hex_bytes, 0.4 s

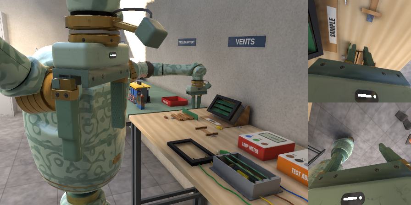R -75 120 315, 0 100 0, -30 0 -95, 110. L 246 343 1345, -1 100 -1, -93 -1 -37, 22. Base. Camera 443, 0 23 97, 100 -2 0

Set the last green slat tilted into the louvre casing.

80080080080080080000041169F8758097FB802CCB800800800
